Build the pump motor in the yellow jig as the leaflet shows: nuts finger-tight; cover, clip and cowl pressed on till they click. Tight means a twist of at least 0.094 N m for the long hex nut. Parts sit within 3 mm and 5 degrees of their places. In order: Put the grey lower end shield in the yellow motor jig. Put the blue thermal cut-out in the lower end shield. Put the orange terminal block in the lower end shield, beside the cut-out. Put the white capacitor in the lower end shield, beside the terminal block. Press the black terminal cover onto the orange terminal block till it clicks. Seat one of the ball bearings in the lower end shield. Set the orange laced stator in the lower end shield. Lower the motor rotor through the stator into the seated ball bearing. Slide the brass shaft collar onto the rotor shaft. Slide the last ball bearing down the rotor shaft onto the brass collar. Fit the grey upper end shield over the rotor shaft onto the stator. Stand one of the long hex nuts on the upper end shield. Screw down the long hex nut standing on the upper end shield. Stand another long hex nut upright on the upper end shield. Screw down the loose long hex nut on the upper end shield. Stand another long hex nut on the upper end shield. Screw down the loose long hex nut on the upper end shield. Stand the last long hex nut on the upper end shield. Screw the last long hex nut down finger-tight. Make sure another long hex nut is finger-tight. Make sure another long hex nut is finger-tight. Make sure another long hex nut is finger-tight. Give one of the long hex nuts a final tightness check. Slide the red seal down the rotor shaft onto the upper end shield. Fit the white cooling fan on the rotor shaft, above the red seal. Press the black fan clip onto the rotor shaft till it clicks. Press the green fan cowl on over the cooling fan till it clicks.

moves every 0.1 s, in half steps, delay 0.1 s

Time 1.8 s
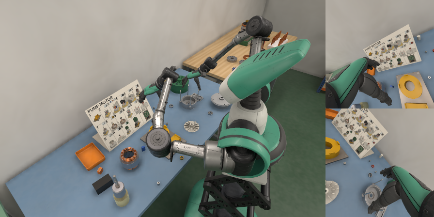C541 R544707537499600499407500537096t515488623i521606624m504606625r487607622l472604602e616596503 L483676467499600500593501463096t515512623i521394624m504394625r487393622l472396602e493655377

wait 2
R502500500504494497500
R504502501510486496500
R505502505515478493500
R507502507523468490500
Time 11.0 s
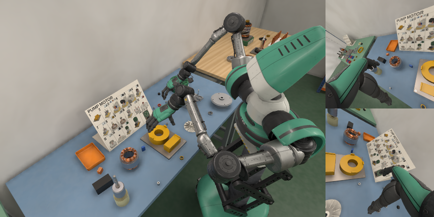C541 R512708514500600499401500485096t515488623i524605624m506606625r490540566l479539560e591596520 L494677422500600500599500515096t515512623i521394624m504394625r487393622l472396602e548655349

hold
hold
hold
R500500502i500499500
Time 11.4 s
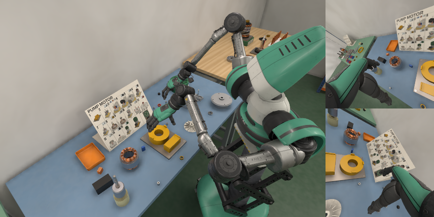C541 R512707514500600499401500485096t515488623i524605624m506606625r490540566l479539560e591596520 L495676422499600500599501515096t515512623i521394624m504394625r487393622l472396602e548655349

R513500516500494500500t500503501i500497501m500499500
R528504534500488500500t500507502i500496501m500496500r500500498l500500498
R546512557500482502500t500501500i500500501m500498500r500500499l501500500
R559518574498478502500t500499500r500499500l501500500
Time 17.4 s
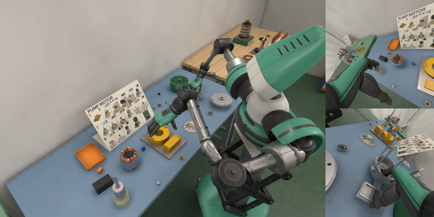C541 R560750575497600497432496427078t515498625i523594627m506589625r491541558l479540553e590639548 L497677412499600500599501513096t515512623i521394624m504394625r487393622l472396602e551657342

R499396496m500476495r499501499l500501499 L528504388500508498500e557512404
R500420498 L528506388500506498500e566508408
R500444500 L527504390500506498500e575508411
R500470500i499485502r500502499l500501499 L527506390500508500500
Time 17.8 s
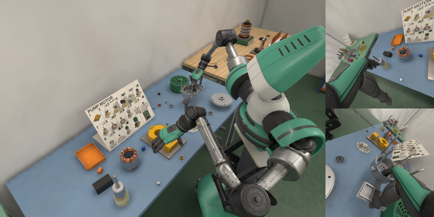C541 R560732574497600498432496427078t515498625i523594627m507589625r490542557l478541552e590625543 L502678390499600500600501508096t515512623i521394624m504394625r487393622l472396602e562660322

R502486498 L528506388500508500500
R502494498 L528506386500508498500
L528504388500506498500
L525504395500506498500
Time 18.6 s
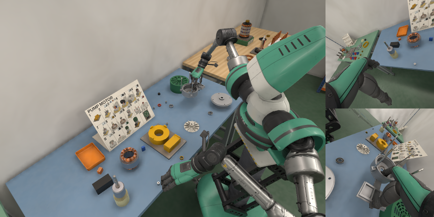C541 R560730574497600497432495427079t515498625i523596627m507589625r490543556l478542551e590623542 L512680350499600500600501498096t515512623i521394624m504394625r487393622l472396602e598660298

R500494500
hold
hold
hold
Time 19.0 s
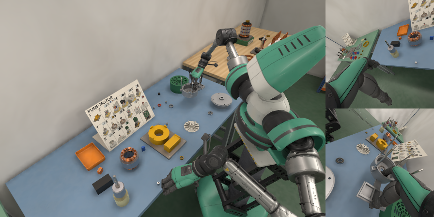C541 R560731574497600496432495427079t515498625i523596627m507589625r490543556l478542551e590623542 L512680348500600500600500498096t515512623i521394624m504394625r487393622l472396602e601660297

hold
L502500498
R499492496497500505500 L504500497
hold
L502500498
Rt503547495
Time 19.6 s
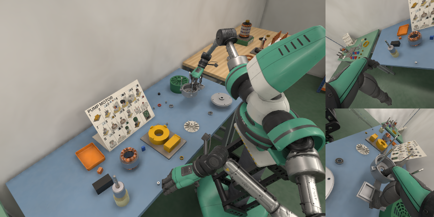C541 R560730574496600496432494427079t515498625i523596627m507589625r490543556l478542551e590623542 L513680348500600500600500498096t515512623i521394624m504394625r487393622l472396602e601660297

hold
B501502495
B503507481
B507515463
B510521449
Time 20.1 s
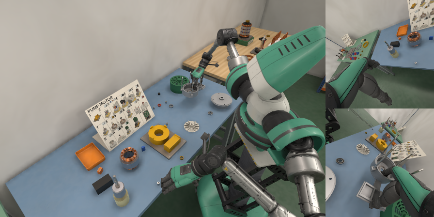C541 R563731575496600496431494428079t515498625i523596627m506589625r490543556l478542551e593623541 L511680349500600500600500496096t515512623i521394624m504394625r487393622l472396602e598660296

B512523443
B511521446
B509516458
R501498504 B505509476
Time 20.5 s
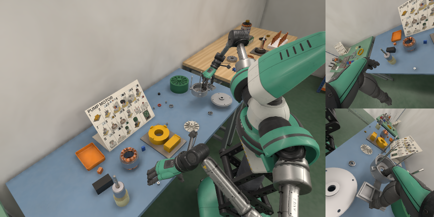C541 R583730571495600497421495439079t515498625i523596627m506589626r490543556l478542551e607623535 L497680356500600500598500481096t515512623i521394624m504394625r487393622l472396602e576660292

B502506484
B502509476
B504516459
B506522447
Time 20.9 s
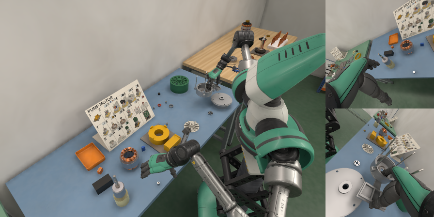C541 R592731571495600497417494445079t515498625i523596627m506589626r490543556l478542551e614623532 L492680362500600499597500474096t515512623i521394624m504394625r487393622l472396602e566660291

B506524443
B506521447
R500494500498500502500 B504515460
B502508479
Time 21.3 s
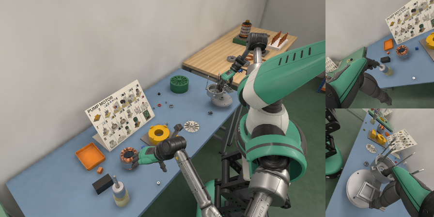C541 R613730562495600498409495458079t515498625i523596627m507589626r490543556l478542551e629623522 L482681371500600500592500460096t515512623i521394624m504394625r487393622l472396602e545660291

B500506485
B500511473
R501494496 B500519455
B501524445
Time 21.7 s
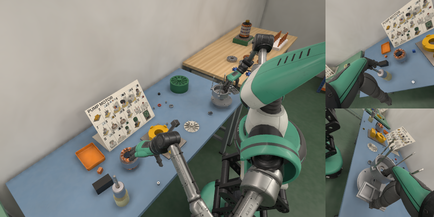C541 R623731560495600498407494465079t515498625i523596627m506589626r490543556l478542551e636623516 L480680378500600499589500454096t515512623i521394624m504394625r487393622l472396602e536660292

B501526443
B501523449
B500515464
B500507482
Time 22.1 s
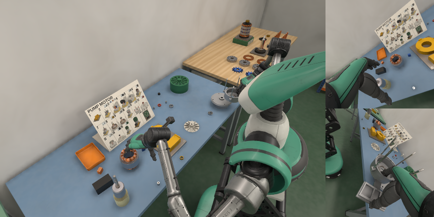C541 R644730544495600499402495479079t515498625i523596627m507589626r490543556l478542551e650623502 L474680387500600500581500441096t515512623i521394624m504394625r487393622l472396602e517660295

B499506484
Rt503548495i499485502m499477496 B498511470
B496519453
B495523444
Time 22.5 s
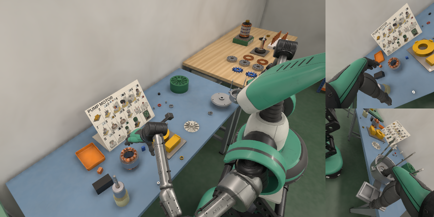C541 R653731540495600499401494486079t515498625i523596627m506589626r490543556l478542551e656623495 L473680395500600499576500435096t515512623i521394624m504394625r487393622l472396602e510660298

B495523443
B497520451
B498513467
hold
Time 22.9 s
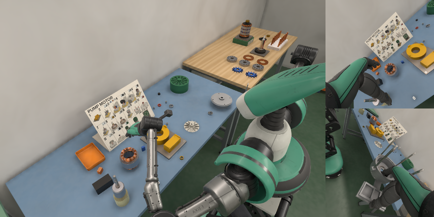C541 R673730520495600501400495501079t515498625i522595627m506589626r490543556l478542551e669623477 L473680403500600500566501424096t515512623i521394624m504394625r487393622l472396602e494660305

hold
hold
hold
hold
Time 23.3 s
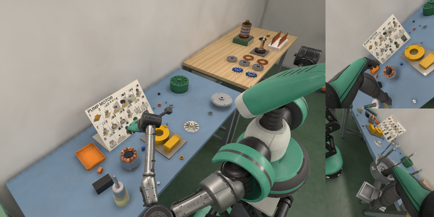C541 R676731519494600500400494504079t515498625i522595627m506589626r490543556l478542551e671623474 L473680407500600500564500423096t515512623i521394624m504394625r487393622l472396602e492660307

hold
hold
hold
hold
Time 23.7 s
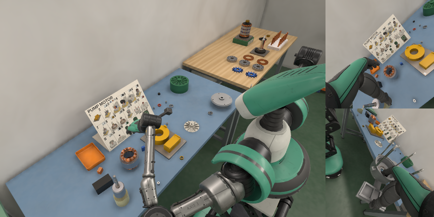C541 R675730518495600500400495504079t515498625i522595627m506589626r490543556l478542551e671623474 L472680406500600500564500423096t515512623i521394624m504394625r487393622l472396602e492660307

hold
R480492491501502504500
R457494483501504504500
R429494475501508504500
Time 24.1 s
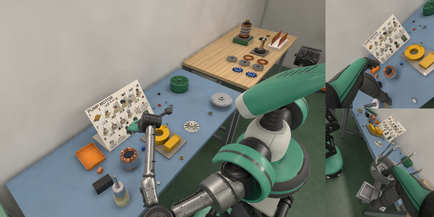C541 R674730518495600500400494504079t516498625i522595627m506589626r490543556l478542551e671622474 L473680407500600500564500423096t515512623i521394624m504394625r487393622l472396602e492660307

R412494470500510502500
R397492464501512504500
R392492461501512504500
R390494461501512504500
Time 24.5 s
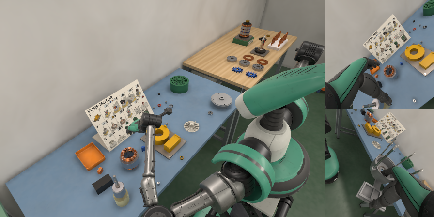C541 R657731512495600501401495511079t516498625i522595627m506589626r490543556l478542551e667614471 L473680407500600500564500423096t515512623i521394624m504394625r487393622l472396602e492660307

R390494461501512504500
R390494461501512504500t501548495i501486502
R390494461501512504500
R390494461501512506500
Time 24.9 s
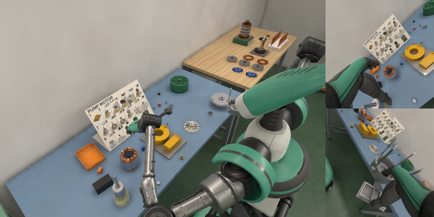C541 R635731504496600501402496520079t515498625i523595627m506589626r490543556l478542551e666608467 L473680407500600500564500423096t515512623i521394624m504394625r487393622l472396602e492660307

R390494461501512506500
R391494463501514506500
R392494461501512504500
R390494461499512504500e585614498
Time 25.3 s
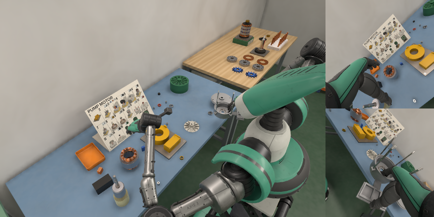C541 R612731497496600502404495529079t514498625i524595627m506589626r490543556l478542551e672612464 L472680407500600500564500423096t515512623i521394624m504394625r487393622l472396602e492660307

R390494459499512504500t504548495i499486502m499476495e567638513
R389494463503512506500e528634536
R389492465505512505500e491614554
R387490466503512506500e460606565 Le498500500
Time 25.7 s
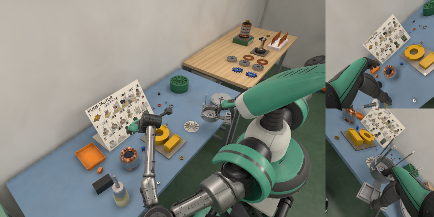C541 R590731489496600501407496537079t515498625i524596627m506589626r490543556l478542551e684636468 L473680407500600500564500423096t515512623i521394624m504394625r487393622l472396602e492660307

R389492463503512504500
R391494463503512504500
R389490465503512506500
R389492463503512506500
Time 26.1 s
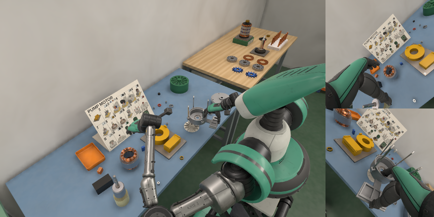C541 R567731481496600501411496545079t515498625i524596627m506589626r490543556l478542551e672658482 L472680407500600500564500423096t515512623i521394624m504394625r487393622l472396602e492660307

R391494463503512504500
R391494463503512504500e372580521
R391494463503512504500e368566509
R390494461503512504500e366556497
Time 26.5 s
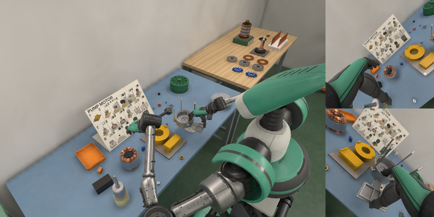C541 R545730474496600502415496553079t515498625i524596627m506589626r490543556l478542551e649677490 L473680407500600500564500423096t515512623i521394624m504394625r487393622l472396602e492660307

R391494463503512506500e370544487
R391494463503512506500e373536476
R393496463503512504500
R401504465503512504500
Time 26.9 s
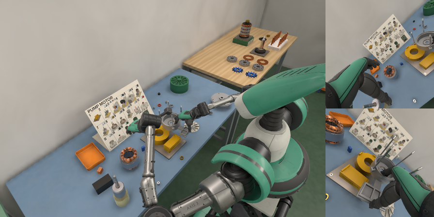C541 R522730466496600502420496560079t515498625i524596627m506589626r490543556l478542551e622687488 L472680407500600500564500423096t515512623i521394624m504394625r487393622l472396602e492660307

R414514469503510506500
R444524481505506505500e441502475
R472528490e468492489
R494518501t504548495i498485502m500476495e490492500
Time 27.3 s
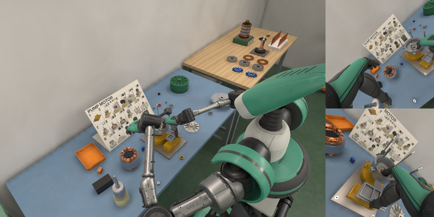C541 R504734460497600502424496565079t515498625i524596627m506589626r490543556l478542551e603690481 L472680407500600500564500423096t515512623i521394624m504394625r487393622l472396602e492660307

R500504502501500504500
hold
R502494500
hold
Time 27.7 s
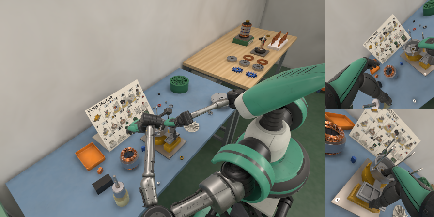C541 R503737460496600502425496566079t516498625i522595627m506589626r490543556l478542551e602689481 L472680407500600500564500423096t515512623i521394624m504394625r487393622l472396602e492660307

R502494498505500503500
hold
hold
Rt501548495i499487502
